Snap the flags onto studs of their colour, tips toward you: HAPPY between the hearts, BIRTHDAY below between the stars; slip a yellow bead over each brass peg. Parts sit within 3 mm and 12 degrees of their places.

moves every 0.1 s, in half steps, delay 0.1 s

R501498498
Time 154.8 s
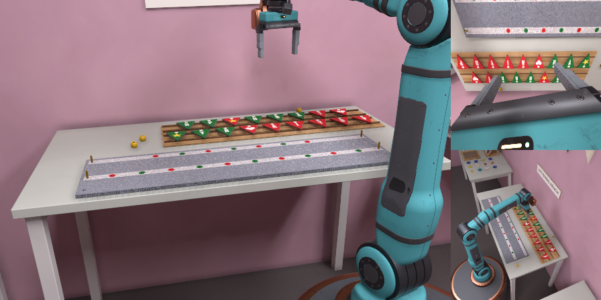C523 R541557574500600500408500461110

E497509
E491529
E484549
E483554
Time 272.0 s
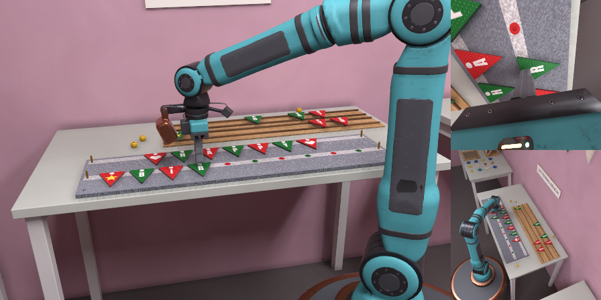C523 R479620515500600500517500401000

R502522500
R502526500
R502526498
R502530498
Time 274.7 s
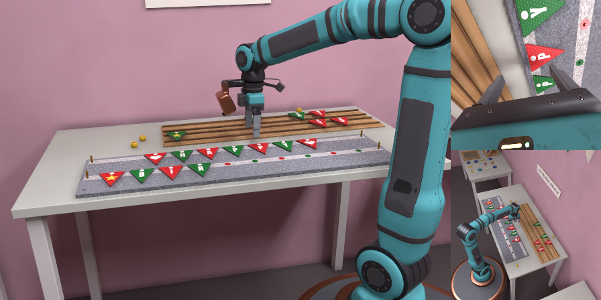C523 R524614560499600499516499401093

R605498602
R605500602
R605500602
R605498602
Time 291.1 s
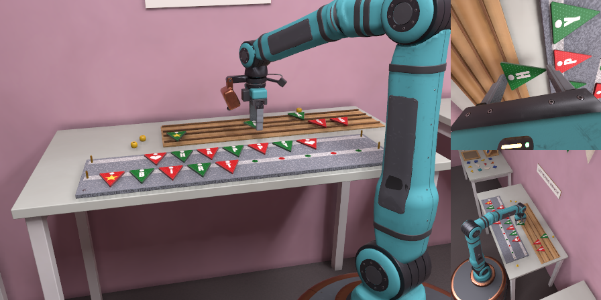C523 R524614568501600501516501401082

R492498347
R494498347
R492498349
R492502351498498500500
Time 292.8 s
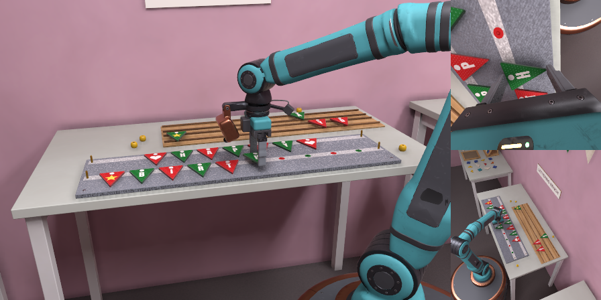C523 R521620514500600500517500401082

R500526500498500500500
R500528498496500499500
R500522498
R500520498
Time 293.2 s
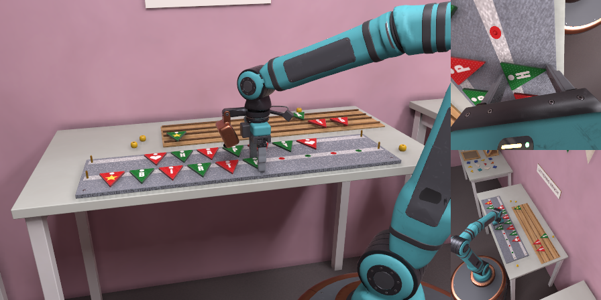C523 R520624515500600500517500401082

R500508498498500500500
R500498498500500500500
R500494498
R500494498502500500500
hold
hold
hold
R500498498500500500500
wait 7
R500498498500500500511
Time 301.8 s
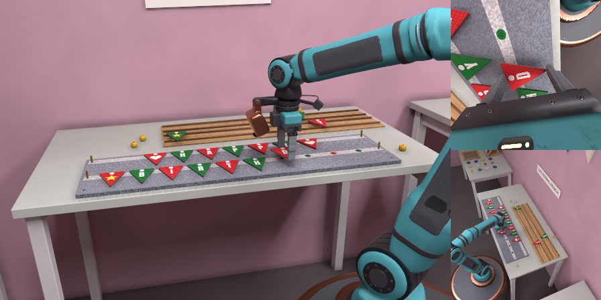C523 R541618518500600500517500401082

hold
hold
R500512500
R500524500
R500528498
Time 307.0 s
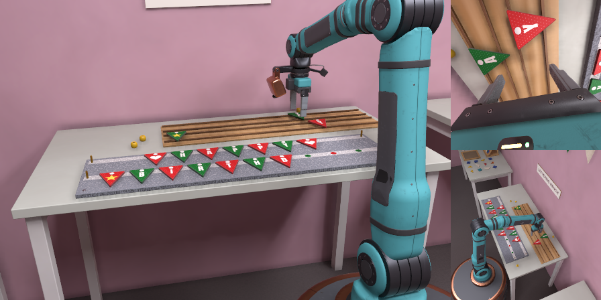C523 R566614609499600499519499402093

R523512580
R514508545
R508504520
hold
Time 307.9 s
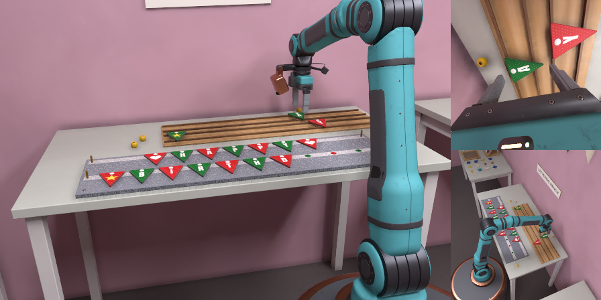C523 R570616622500600500519500402093

R498532498
R498542498
R500536498
R500524498
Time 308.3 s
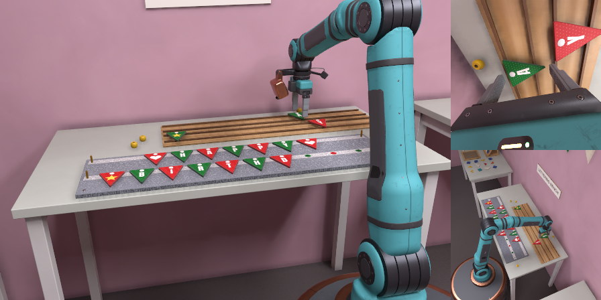C523 R569621622500600500519500402093

hold
hold
R500498498500500500460
R500496498500500500460
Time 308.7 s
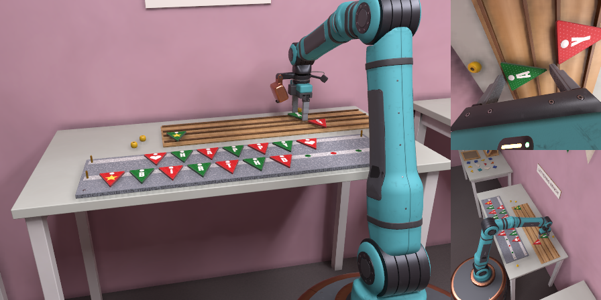C523 R570624622500600500519500402091

R500496498500500500460
R498496498500500500490
R498494498502500500490
R499478496502500500490
R500460490
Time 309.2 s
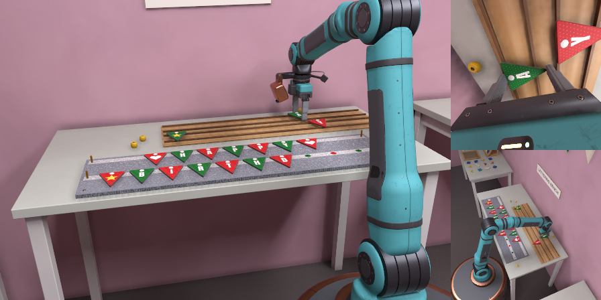C523 R569623622500600500519500402082

R497448461
R494446427
R490458394
R489474376
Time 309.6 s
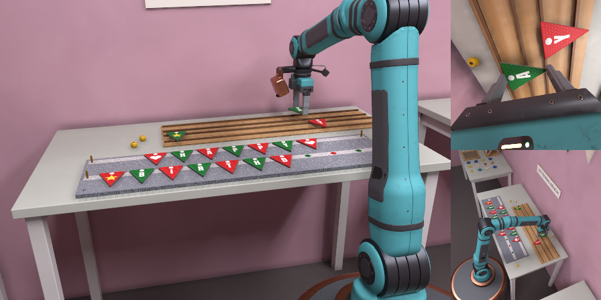C523 R569616616500600501519501402082

R489488368498500500500
R487496363
R488498363
R488498363
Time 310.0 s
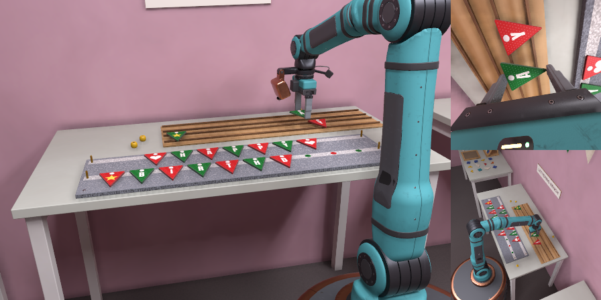C523 R567614592500600500519500402082

R488498363500502500500
R488498363
R490498362
R489498362
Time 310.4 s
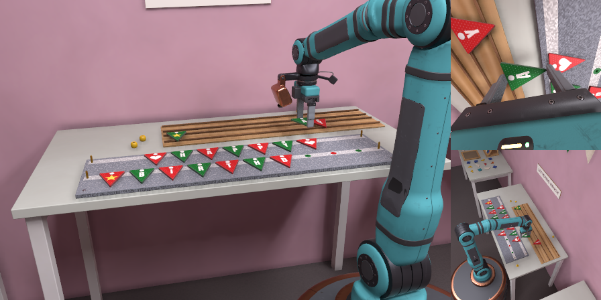C523 R565614572500600501518501402082

R489498362
R488498364
R488498364
R488500364
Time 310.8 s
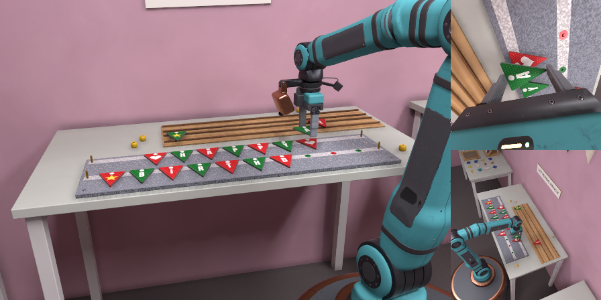C523 R563614547500600501518501402082

R490504366
R491508372
R492518397
R495526426498502502500
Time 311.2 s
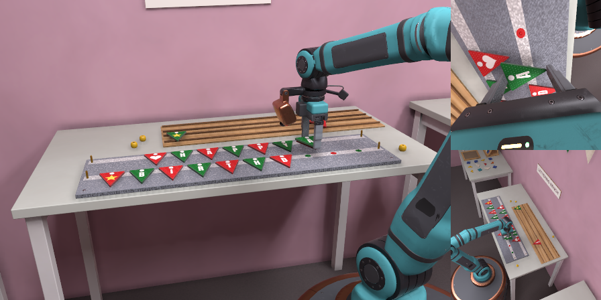C523 R561615528500600501518501402082

R497524459
hold
R499504494500500500500
hold
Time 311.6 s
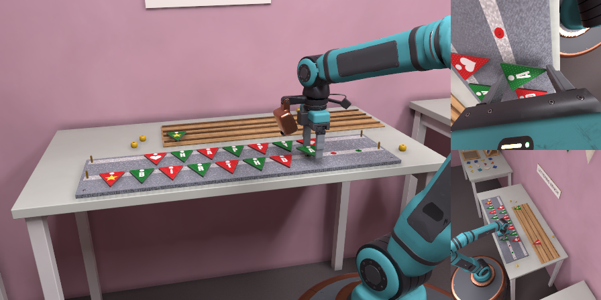C523 R561619521500600500517500401082

hold
R500510500
R500522500
R500528500
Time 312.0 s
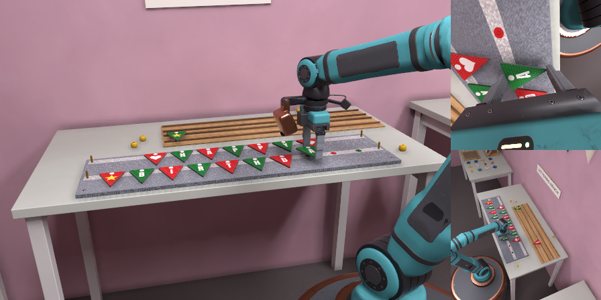C523 R560619521500600500517500402082

R500528498
R500528498498500500500
R500528498496500499500
R500522498
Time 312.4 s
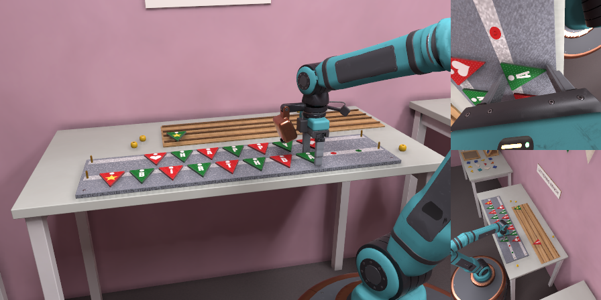C523 R561624521500600500517500401082

R500518498
R500508498498500500500
R500498498500500500500
R500494498
hold
R500494498502500500500
hold
hold
R500498498500500500500
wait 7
R500498498500500500511
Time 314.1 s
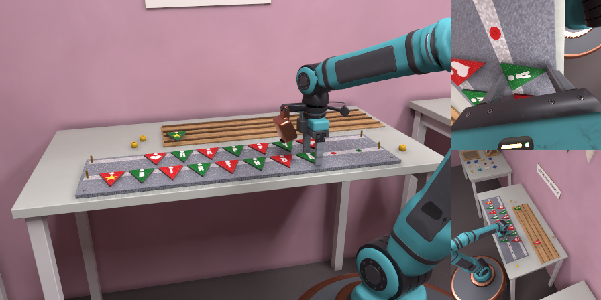C523 R561624522500600500517500402082

hold
hold
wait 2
R500486500
R502466502502500500500
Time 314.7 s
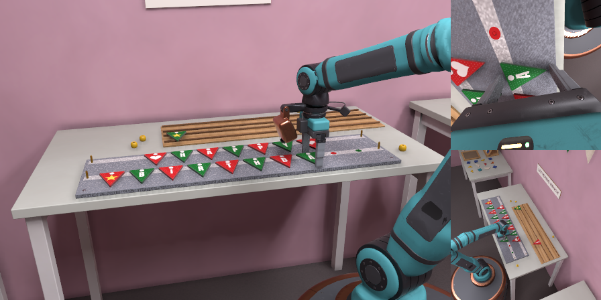C523 R561624521500600500517499402093

R506448521
R517442554
R528454586500498500500
R535472612
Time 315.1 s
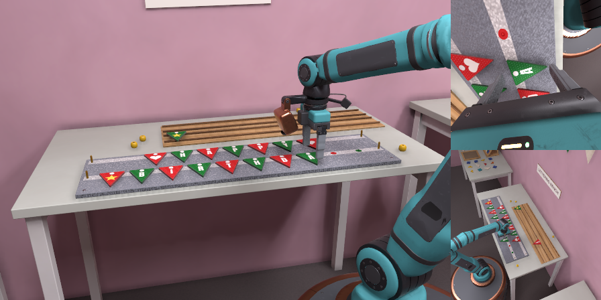C523 R562616526500600500517500402093

R539486623
R542494629
R541498630500498498500
R543500630
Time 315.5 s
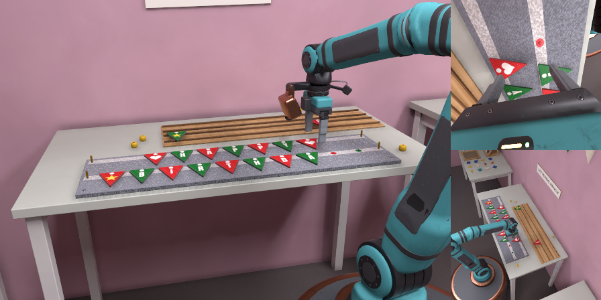C523 R567614543499600500518500402093

R543500630
R543500630
R542500630502498500500
R542500630
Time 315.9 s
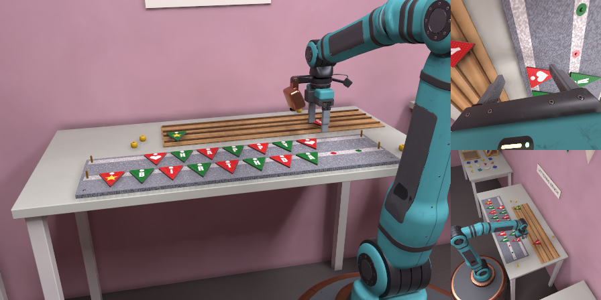C523 R574614565500600499519499402093

R542500628
R540502626502498498500
R537506611
R529510589500498498500
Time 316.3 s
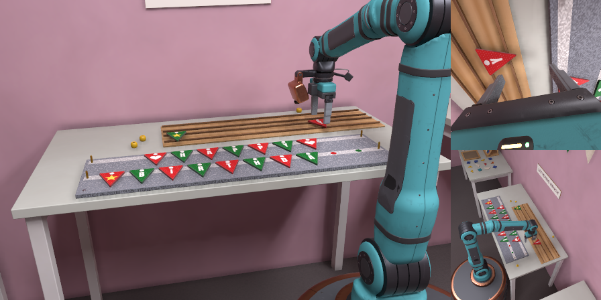C523 R581614586499600500520500402093

R520510559
R510506531
hold
hold
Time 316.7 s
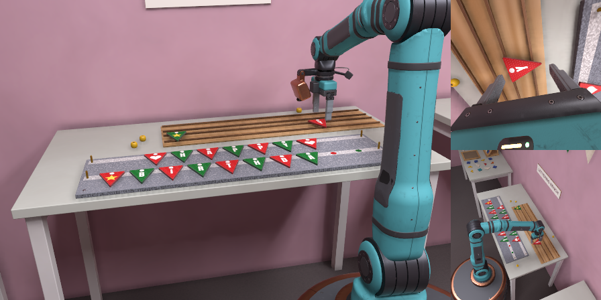C523 R585616599500600499521499402093

hold
R498516498
R498534498
R500542498
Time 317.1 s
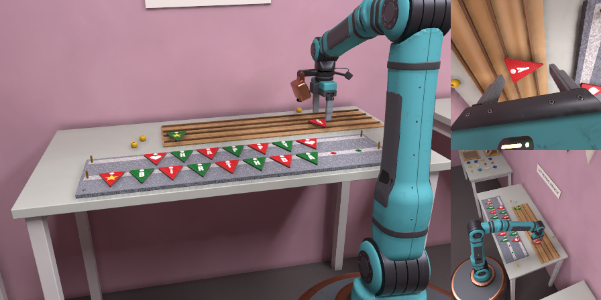C523 R585617599500600500521500402093

R500538500
R500524498
hold
hold
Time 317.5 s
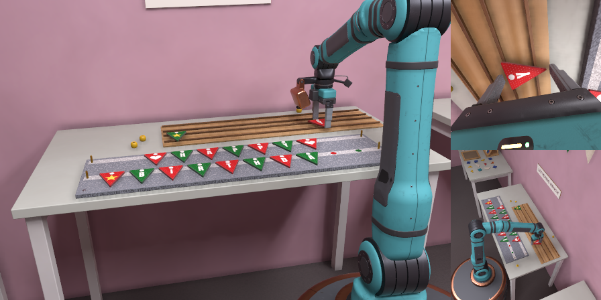C523 R585623599500600500521500402093

R500498498500498500460
R500498498500498500460
R500498498500500500460
R498498498502500500490
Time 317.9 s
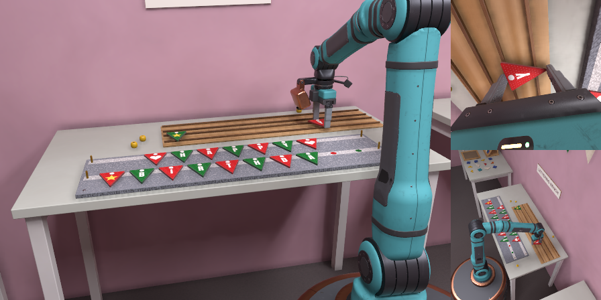C523 R585623599500600500521500402082

R498494498502500500490
R499478496500500500490
R499458487
R497446456
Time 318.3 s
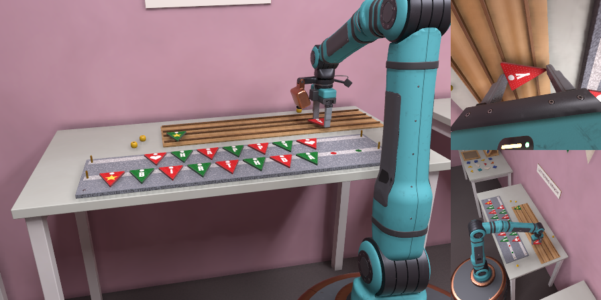C523 R585621599500600500521500402082

R495446419
R494460384500502500500
R493476363
R492490355500502500500
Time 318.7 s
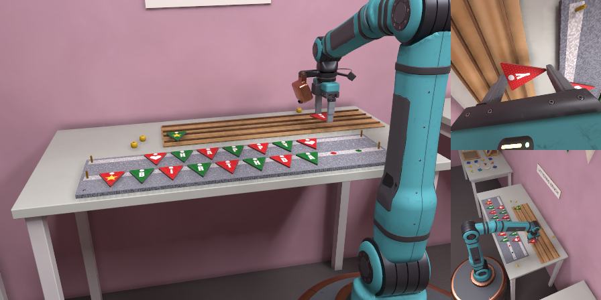C523 R584614586500600500521500402082

R492496351500502500500
R492498351
R491498351
R491498351498502502500
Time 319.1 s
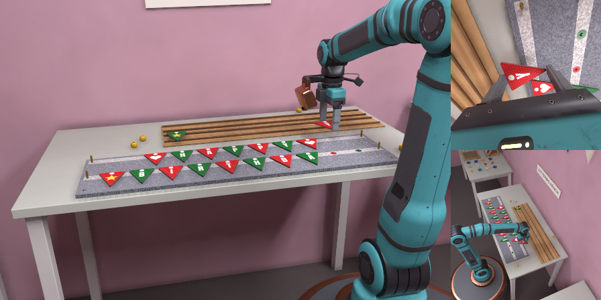C523 R583614562500600501520501402082

R493500352
R492502354500502500500
R493508360500502500500
R493520387500502500500
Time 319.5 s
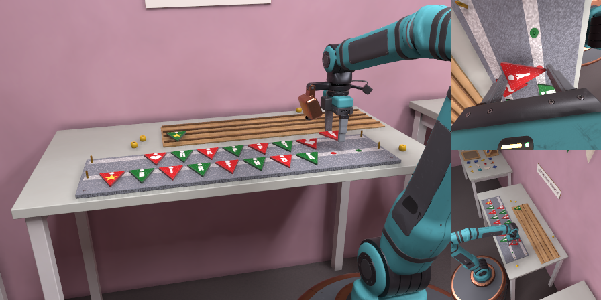C523 R581614538500600501519501402082

R497528420
R498524457498502502500
hold
R499504494
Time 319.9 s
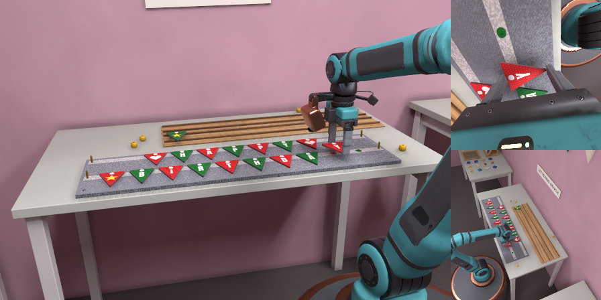C523 R580618525500600500518500402082

hold
hold
R500512498
R502522500
R502528500
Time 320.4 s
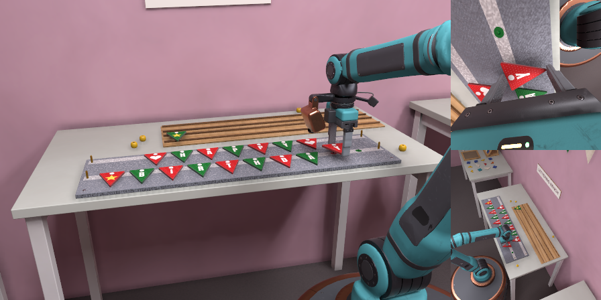C523 R580619525500600500517500402082

R500526500
R500526500498500500500
R500528498
R500522498496500499500
